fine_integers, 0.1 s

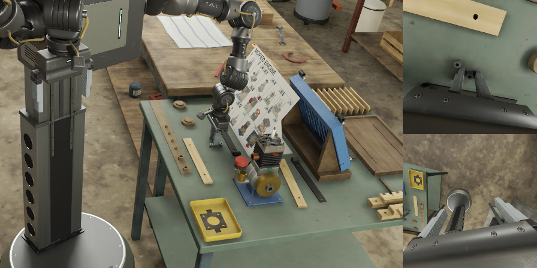R 477 -352 1391, 0 0 -100, 0 -100 0, 110. L 271 479 813, 0 -1 -100, -90 44 0, 25. Base. Camera 1392 -956 2086, -52 63 -57, 69 71 15
47705,-35200,139072,-31411,3,-1,11000,27072,47944,81339,16565,-26640,52,2538,0,0,0

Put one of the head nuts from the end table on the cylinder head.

47701,-35195,139076,-31408,3,2,11000,27062,47943,81342,16562,-26644,56,39,15,1,2
